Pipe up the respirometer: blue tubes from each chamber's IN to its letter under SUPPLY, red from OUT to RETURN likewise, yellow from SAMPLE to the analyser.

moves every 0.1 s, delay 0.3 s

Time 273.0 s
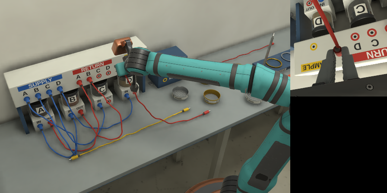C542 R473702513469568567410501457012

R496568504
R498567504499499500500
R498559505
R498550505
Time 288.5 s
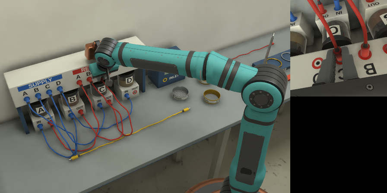C542 R450715518476587543413500451012

R497500513
R499500511503501501500
hold
hold
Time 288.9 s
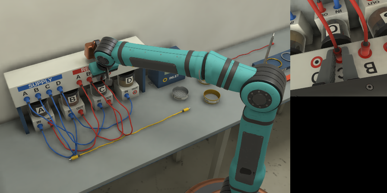C542 R449715519475587542413499450012

R500499505
R502499500502501500500
R503499498
R504499497
R504499498501501500500
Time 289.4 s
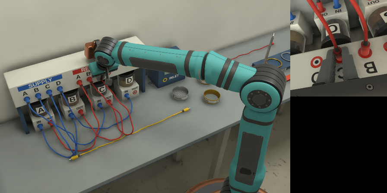C542 R449715519475587542413499451012

hold
hold
R504498499500501499510
R503498499500501499508
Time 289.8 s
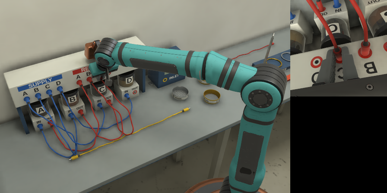C542 R449716519475586544413499451012

hold
R503498497500500500500
R507494488
R514487478
R520481469
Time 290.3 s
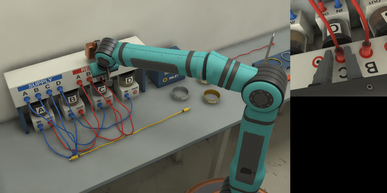C542 R450715519476587544413500451020

R526480469500498500500
R534486484500494500500
R544494504500489500500
R551500524500486500500
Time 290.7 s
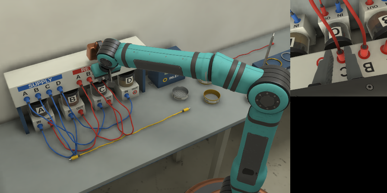C542 R453712513475587544413500451020

R554503535500483500500
R554503540500483500500
R555502542500482500500
R555501542500482500500
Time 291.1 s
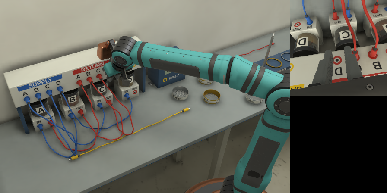C542 R466710512471586541418500442020

R555500543500482500500
R555501543501482500500
R555501542501482500500
R555501542501482500500
